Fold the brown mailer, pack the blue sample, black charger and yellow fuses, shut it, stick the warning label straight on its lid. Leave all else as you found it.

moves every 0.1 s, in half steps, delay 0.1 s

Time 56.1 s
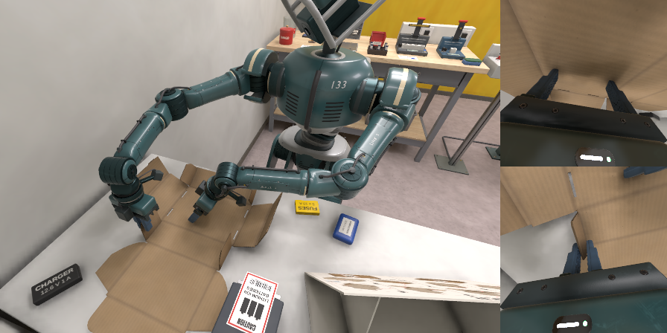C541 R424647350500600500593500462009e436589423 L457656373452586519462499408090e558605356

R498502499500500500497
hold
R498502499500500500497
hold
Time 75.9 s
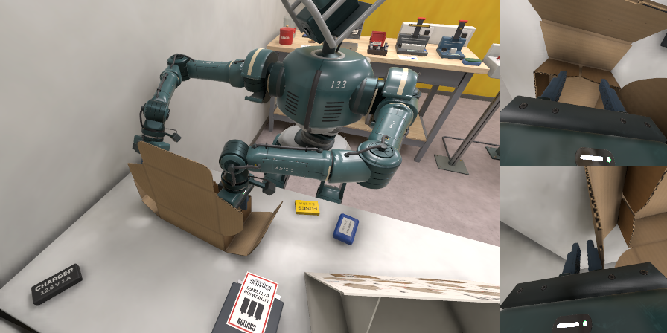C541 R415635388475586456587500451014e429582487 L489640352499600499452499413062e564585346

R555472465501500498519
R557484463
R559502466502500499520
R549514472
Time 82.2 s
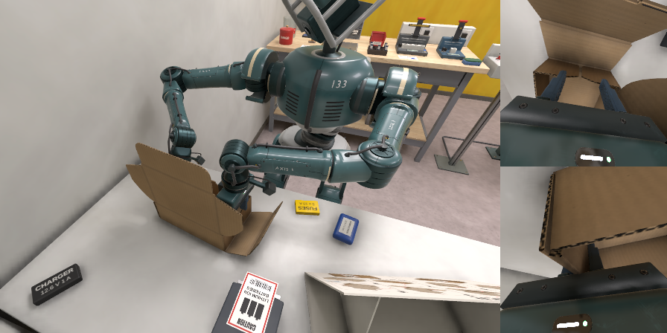C541 R434652377476587456588500452016e426589471 L489640352499600499452499413063e564585346

R491494502
hold
hold
hold
hold
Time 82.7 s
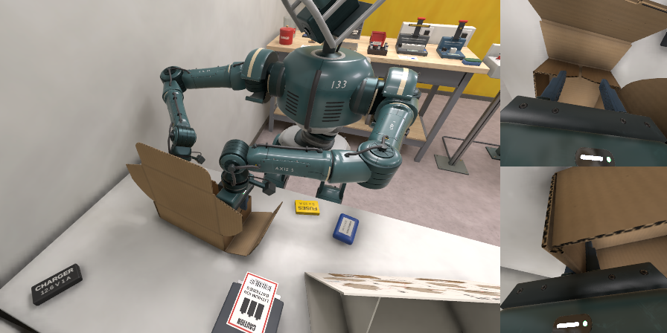C541 R434652378476587457588500452009e426589472 L489640352499600499451499413063e564585346

hold
R490506499
R490514499
R490522499
R490532499
R490540499
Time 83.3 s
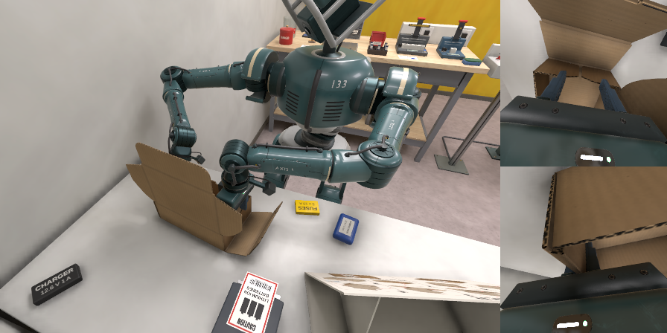C541 R434652378476587457588500452009e426589472 L489640352499600499451499413063e564585346

R491546502500502500497
R491554502501502498504
R491560502
R491562502
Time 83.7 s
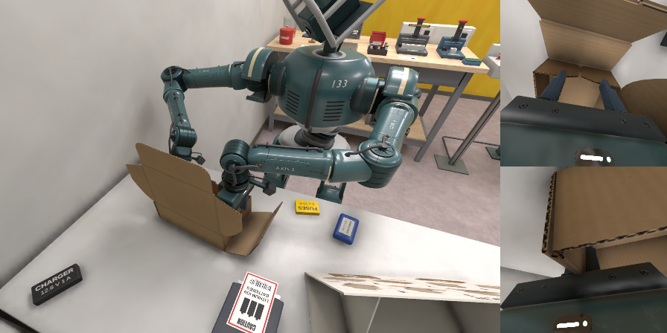C541 R434652378476586456588500452009e426589472 L489640352498600499451498413063e564585347

hold
hold
hold
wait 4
R495508497501500498500
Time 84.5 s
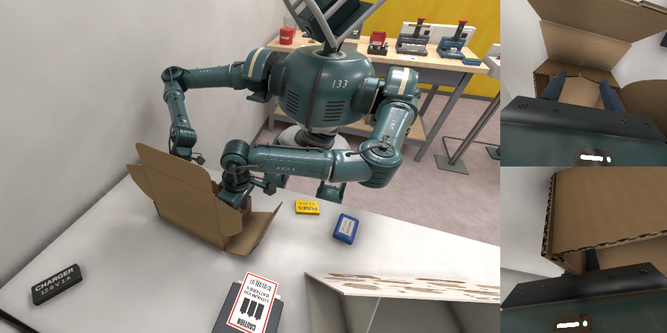C541 R434653378476586456588500452009e426589472 L489640352498600499452498413063e564585347

hold
hold
R495508495
R499504498500500500500
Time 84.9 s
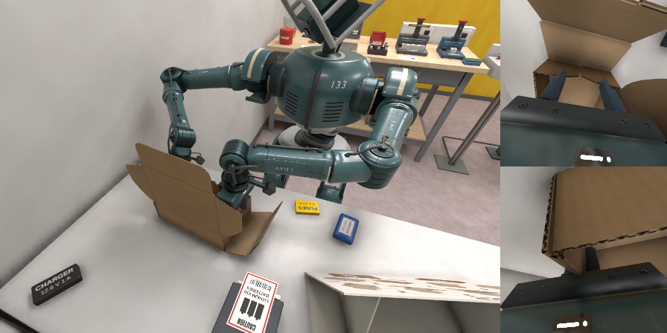C541 R434653378477587457588500453009e426589472 L489640352499600499452499412063e564585346

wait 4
R499502498500500500500
hold
hold
hold
R499502498500500500510
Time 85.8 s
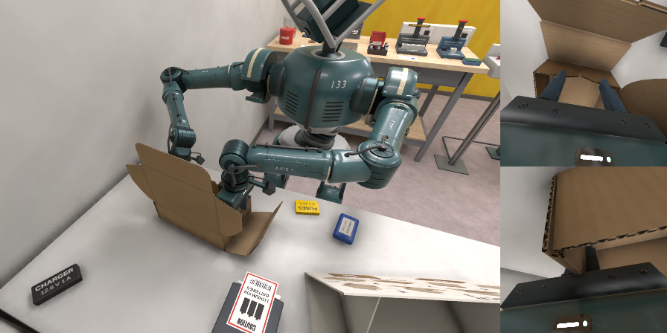C541 R434653378477587457588500453009e426589472 L489640352499600499452499413063e564585346

hold
hold
hold
hold
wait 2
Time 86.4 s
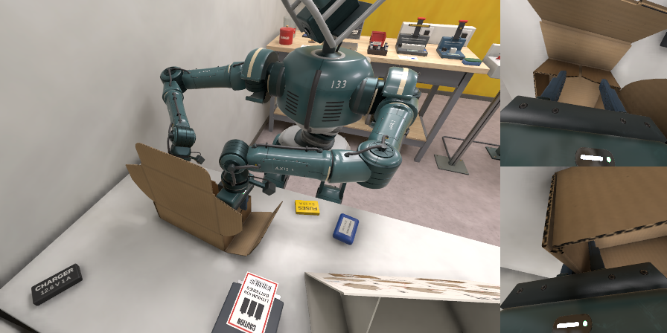C541 R434652378477587457588500453019e426589472 L489640352499600499452499413063e564585346

hold
hold
R496506499500500500494
hold
R496506499
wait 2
R497510505509504496500
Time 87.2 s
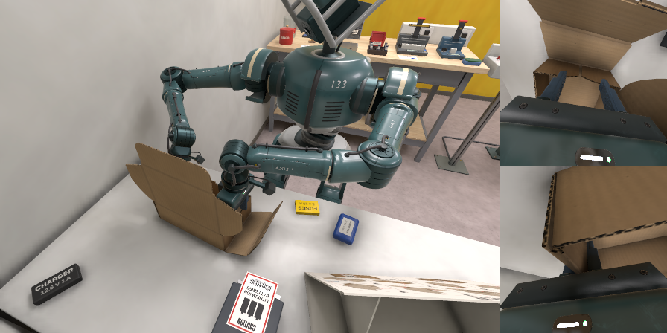C541 R434652377477587457588500453013e426589472 L489640352499600499452499413063e564585346

R497512512517506492495
R496510509512502493500
R495508503505500497500
hold
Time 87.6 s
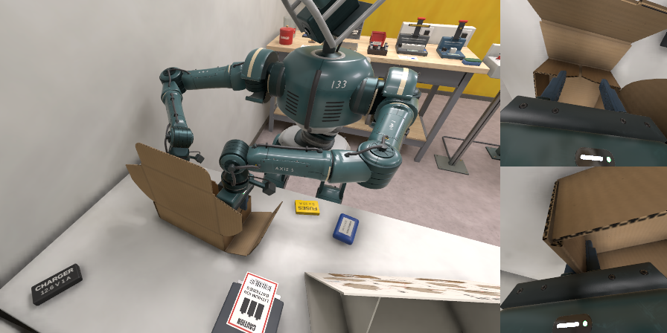C541 R435653379480591463588500452010e426589470 L489640352499600499452499413063e564585346

R493506502
R493506502502502499497
R493508502
R493516502
R493526504
R493534504
R493544504
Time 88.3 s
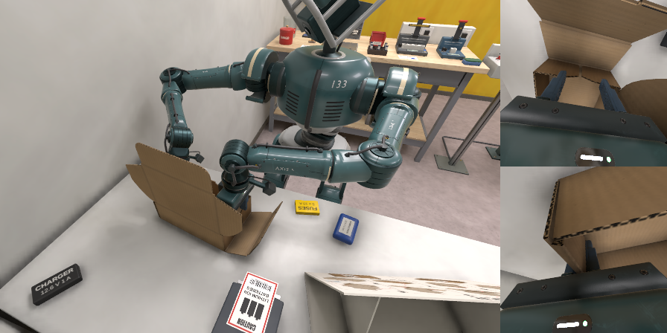C541 R435653379480591464588500452009e426589470 L489640352499600499452499413063e564585346

R493548504
R493552504502502499506
R493556504
R493556504
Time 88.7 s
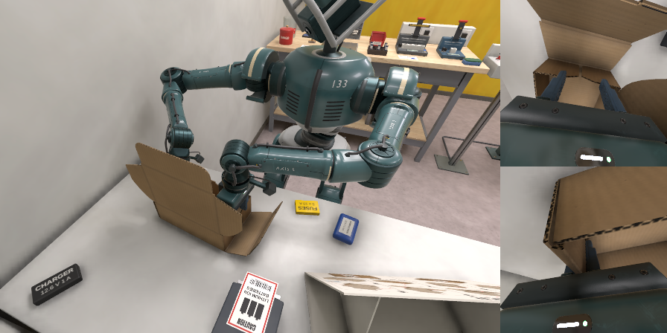C541 R435653379480591463588500453009e426589470 L489640352498600499451498413063e564585347

R491554502500504500500
R492550500495504503500
R490548497491504504500
R489544495488504507500
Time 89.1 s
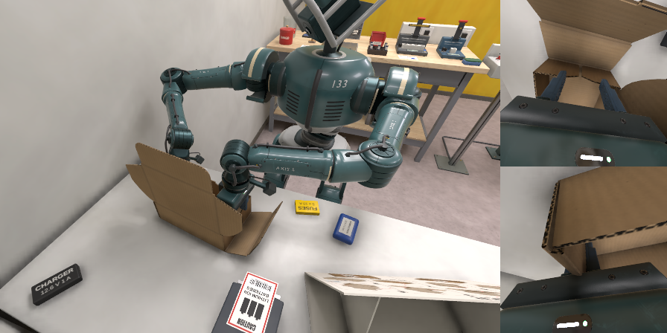C541 R435654379480591463588500453009e426590470 L489640352498600499451498413063e564585347

R487542494485502509500
R487540493481502509500
R486538490479502511500
R486538490478502513500
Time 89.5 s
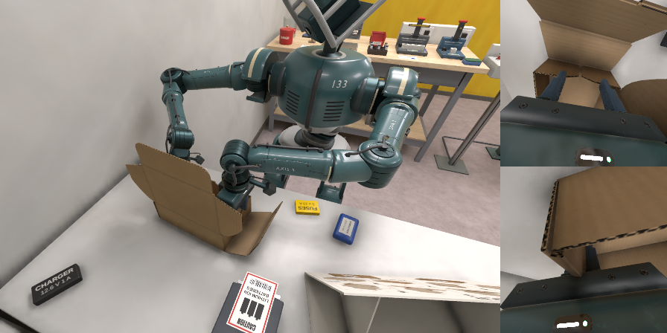C541 R434654378479590461588500453010e426590470 L489640352498600499451498413063e564585346

R487538493481504509500
hold
hold
R489528495488504507507
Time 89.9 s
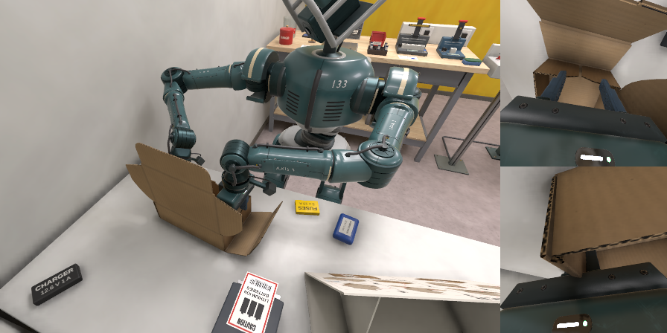C541 R434653378477587457588500453009e426590471 L489640352498600499451498413063e564585347

R491514496
R491500496
R491490496488504505522
R493490496
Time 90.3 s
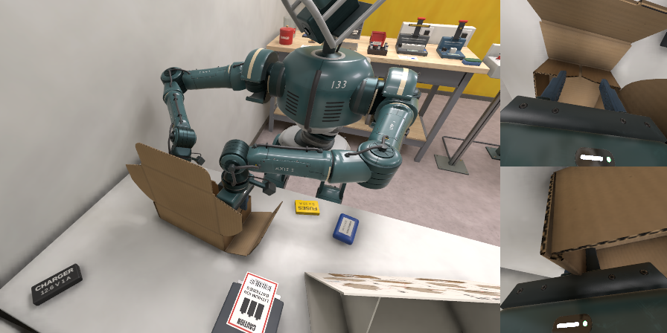C541 R434652377475586456588500452014e426590472 L489640352499600499451499413063e564585346

hold
hold
hold
hold
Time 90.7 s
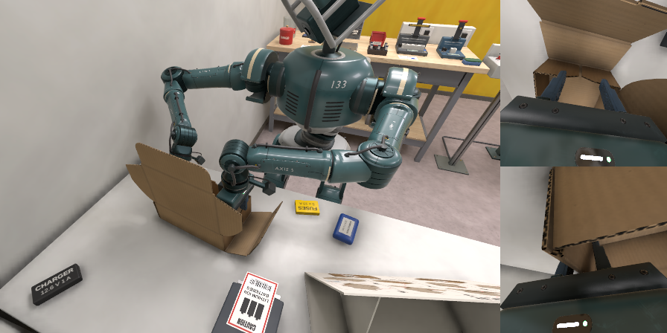C541 R433651377474584453587500451032e426589473 L489640352499600499451499413063e564585346

R497504497499500502500
R495502497503500511500
R493500496505500520500
R493500494508500523500
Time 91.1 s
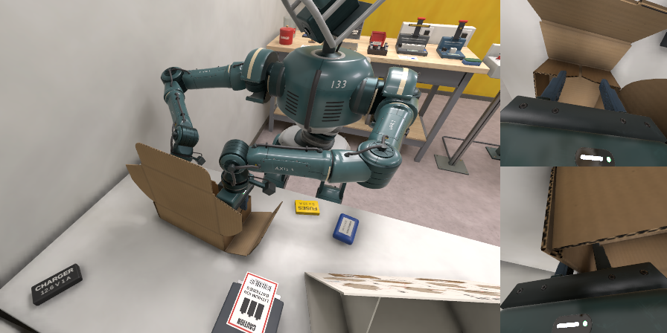C541 R433651377469583454587505451032e426590473 L489640352499600499451499413063e564585346

R493502496508500525500
R492500498508500525500
R492500498508500523500
R495502497505500514500
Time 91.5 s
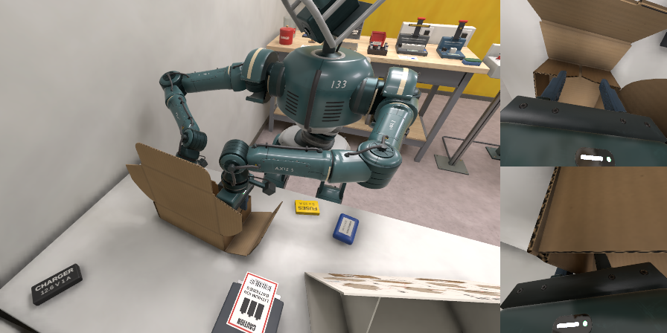C541 R432650377455579458585523453032e426592467 L489640352499600499451499413063e564585346

R496502499503500505500
R496504499
R498504499500500500497
hold
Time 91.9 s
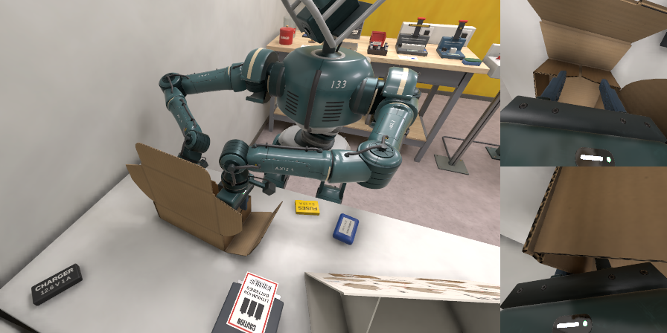C541 R431650377452578460584527453032e426592465 L489640352499600499451499413063e564585346

R499504498500500500497
R499504498500500500497
R496504499500500500497
R496504499
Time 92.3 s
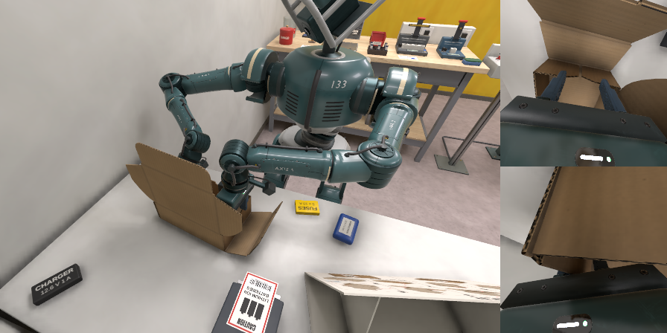C541 R432650377452578459584527453025e426592465 L489640352499600499451499413063e564585346

R496502499502500501497
Re499494498
hold
hold
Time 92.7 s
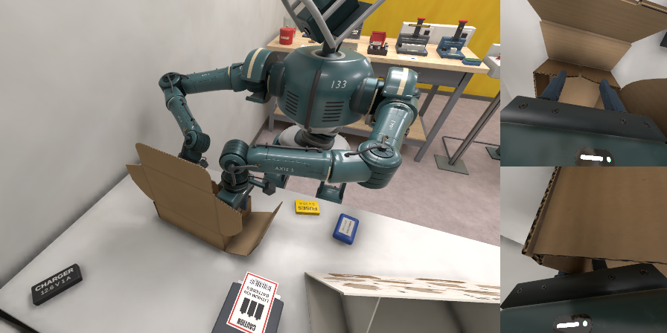C541 R432650377453578459584527454024e426592465 L489640352499600499451499413063e564585346

hold
R494512500
R494522500
R493530502
R493538502
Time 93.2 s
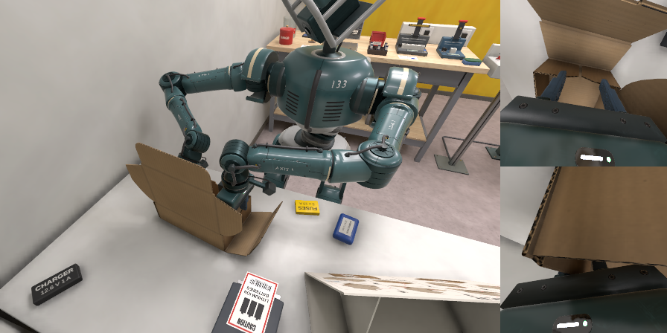C541 R432650377453578458585527454024e426592466 L489640352499600499451499413063e564585346

R493542502
R491546502501502502500
R492550500499502502500
R492554500
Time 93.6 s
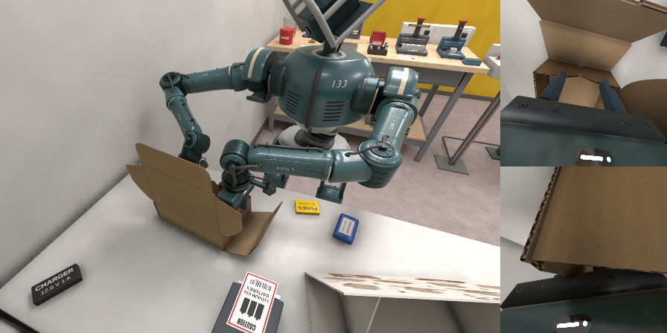C541 R432650377453578458585527454024e426592466 L489640352498600499451498413063e564585346

R492556500
R492554500499502504500
hold
hold
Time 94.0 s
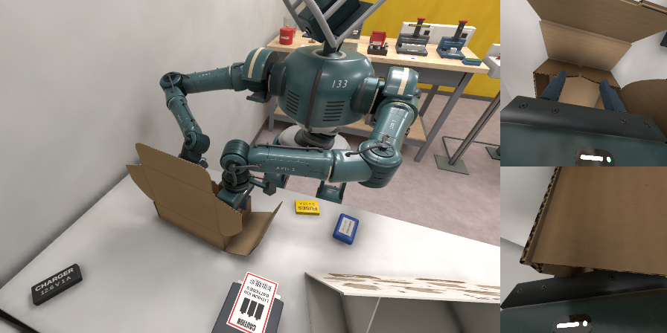C541 R432651377453578458585526454024e426592466 L489640352498600499451498413063e564585347

R494532500501502504500
R493512502501502502500 L502526501503500495509
R492506500 L502526501503500495500
hold
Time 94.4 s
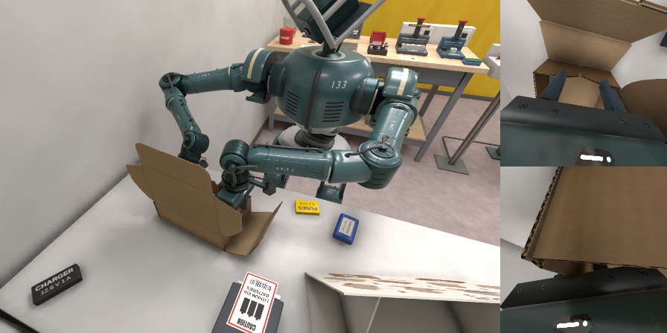C541 R432651377454580460585526454025e426592465 L489639352499600499452498413067e564585346

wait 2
L504528501
hold
L504526501
R492510500
R492520500
R492530500
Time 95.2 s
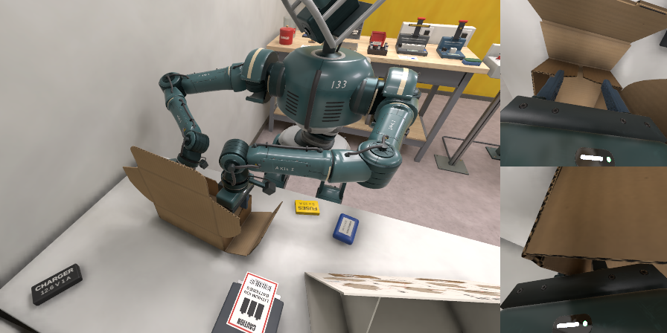C541 R432651377454579460585526454024e426592465 L489639352499600499452499413071e564584346

R492536500
R492540500
R492544498497500505500
R492546498
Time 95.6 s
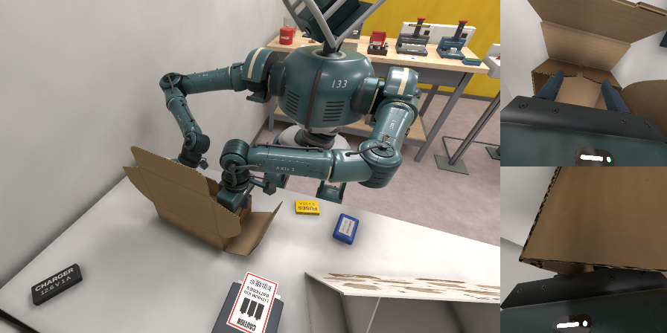C541 R432651377453578460584527454026e426593465 L490639352499600500452499413071e564584346

R492546498495500503507
L499526502
hold
hold
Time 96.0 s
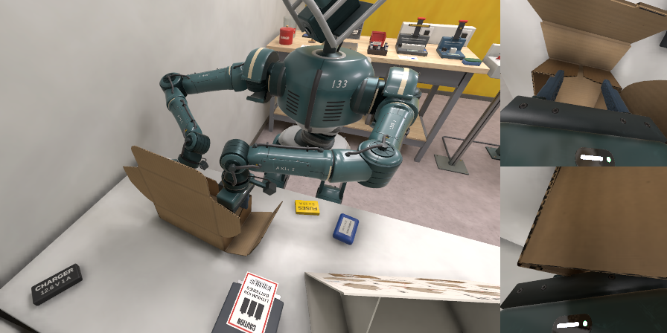C541 R432651377453578459584527454026e426593465 L490639352499600500452499412070e564585347

hold
hold
hold
hold
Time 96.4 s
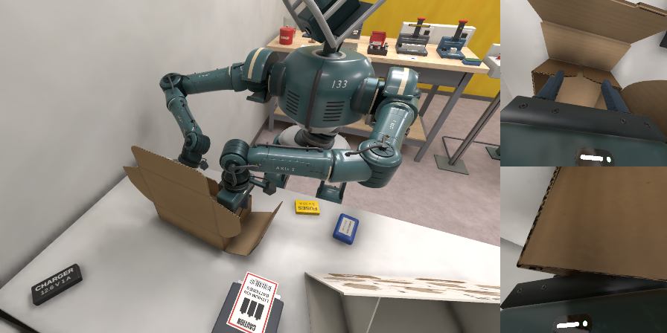C541 R432651377453578460584527454026e426593465 L490639352499600500452499412070e564585347

hold
R494532500498500501500 L502486507502490501500
R494524500499500502500 L507448514501478504500
R494520500 L507422512497464512500
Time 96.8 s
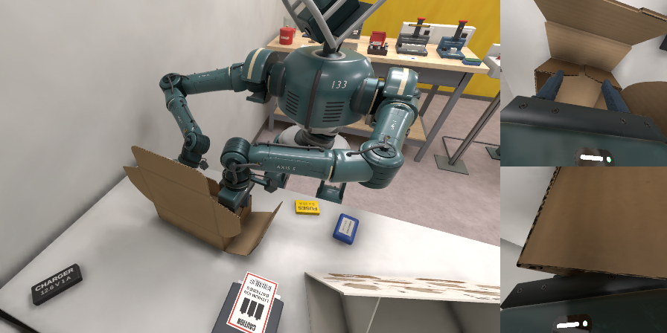C541 R432651377453579460584527453026e426593465 L490637353498600500456499410072e565584346

L511422505496454515460
L523436490495448517460
L538452475495446517460e561474473
L548470461495448517460
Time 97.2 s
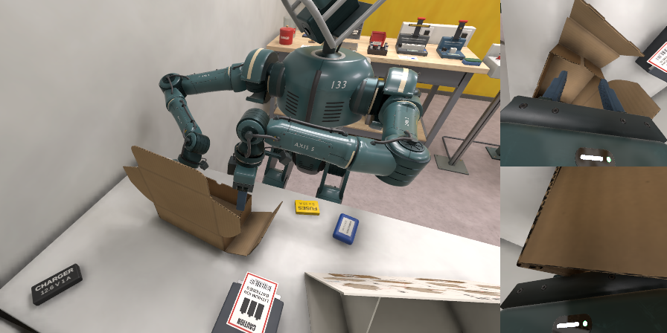C541 R432651377453579460584527453026e426593465 L495621353487599493490492401055e572578342

L552484454495448517460
L553494450495448517460
L551502447495448517500
L552510445495448517500
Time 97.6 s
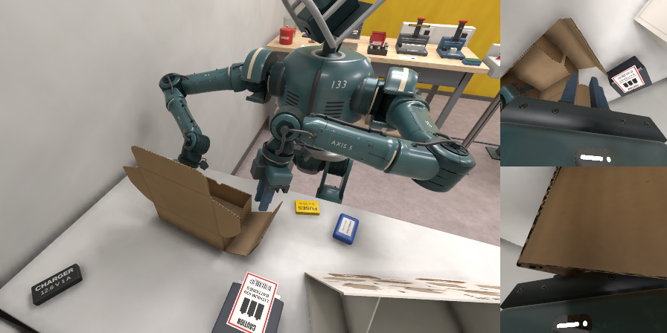C541 R432651377453579460584527453026e426593465 L506617343478596482529489405019e588576336

L550516445495448517500
L546526450495448517500
L541540455493448517500e551518495
Re501500498 L527558468493448517500e530528497
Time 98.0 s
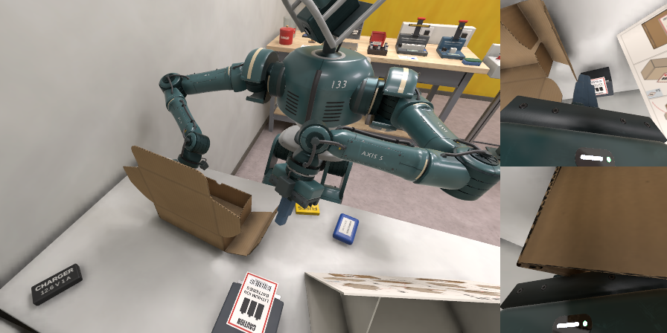C541 R432651377453579460584527453026e426593465 L517621333474591469565493424000e602580334

L513570481495450517500
L504586491496460514500
L499590498496474507500
L474552514499488504500
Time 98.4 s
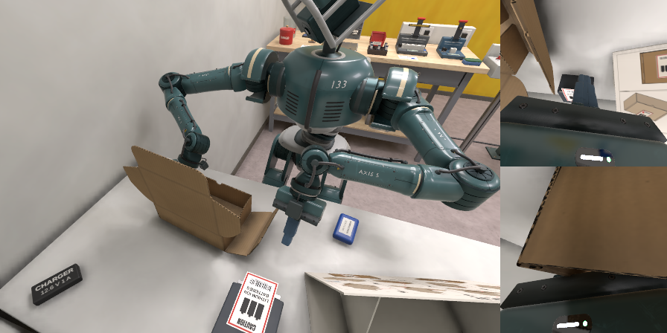C541 R432651377453579460584527453026e426592465 L521637329476587457586499449000e607588335

L447506527499496502506
L435482535e431492504
L437478535500502500512e432486507
L442470532e435484510
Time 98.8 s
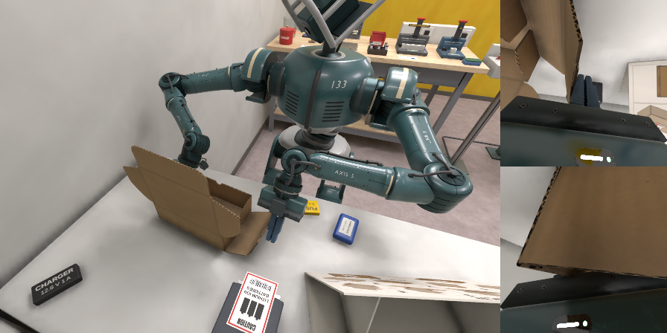C541 R432651377453579460584527453026e426592465 L510638335476586456588500452006e596591336

L444464531501500498516e439480511
L442464530e434478516
L440470532500500500518
L438484531
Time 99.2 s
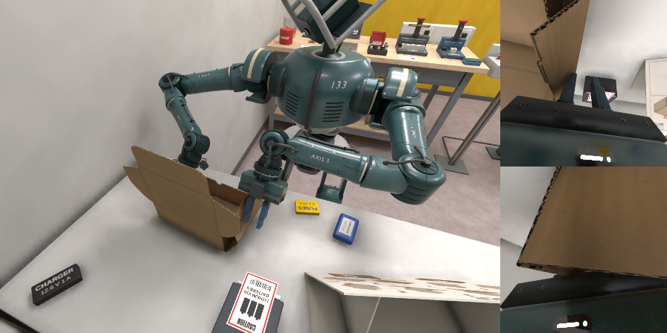C541 R432651377453579460584527453026e426592465 L498631342476587456588499452031e582587338

L440500532502502501520
L449514528
L459524522500500500519
L464540517
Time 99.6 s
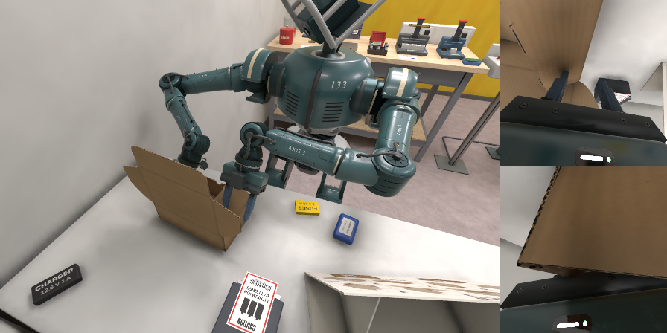C541 R432651377453579460584527453026e426592465 L487631348476587456587500451059e570587343

L469552515
L479558509500500500494e486524513
L488558505500500500480e494522509
L501552498e506524502
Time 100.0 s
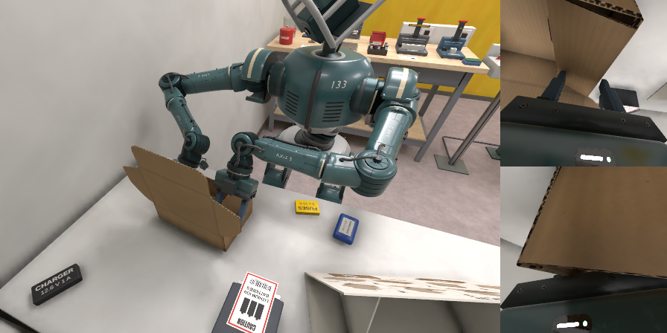C541 R432651377453579460584527453026e426592465 L482641351476586456588500452058e565591347

L508546492501500498480e511520497
L511538489
L513530491502502501480
L513522491
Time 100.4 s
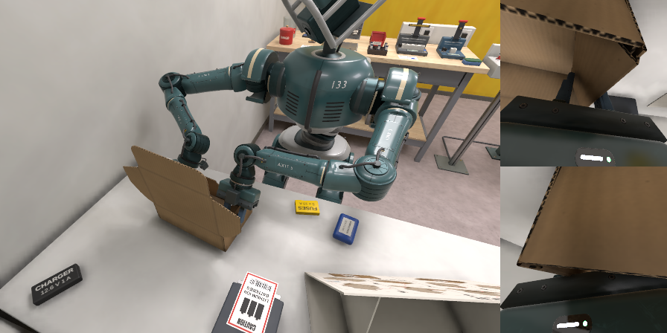C541 R432651377453579460584527453026e426592465 L484649349476586456588499452030e566595347

L515518490502500499485
L515520490
L513520489501500498492
hold
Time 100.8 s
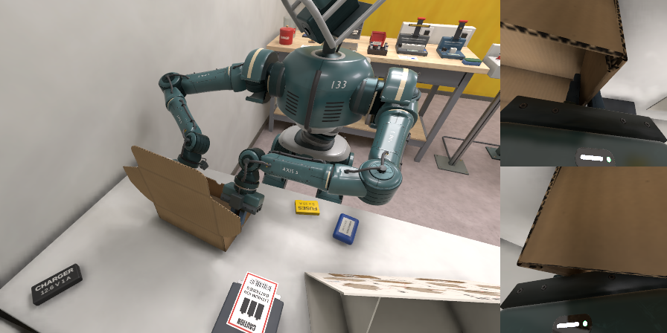C541 R432651377453579460584527453026e426592465 L487651348475586456587501451011e569597345

L508518492
L508530492
L506542491
L506548491
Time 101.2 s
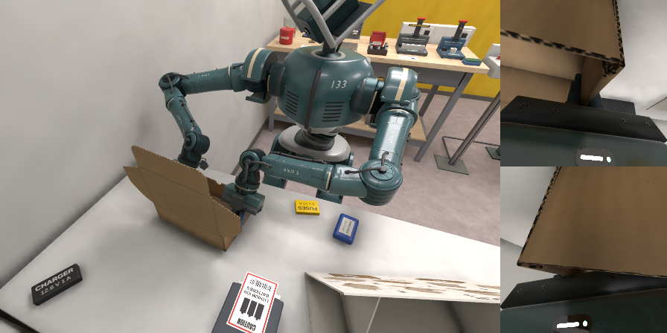C541 R432651377453579460584527453026e426592465 L487652348475586456587501451010e570597345

L506548491
L506552491
L506554491
hold
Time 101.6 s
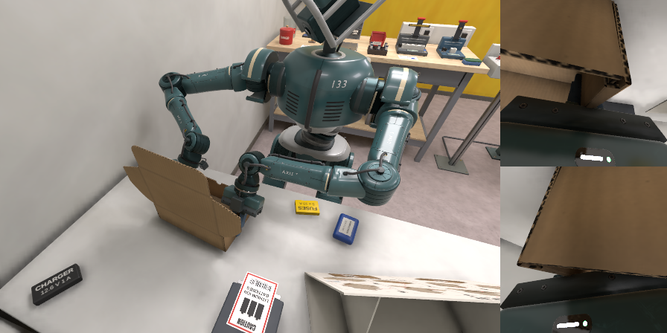C541 R432651377453579460584527453025e426592465 L487654349476587456588500452010e569599346

hold
L505552489
hold
hold
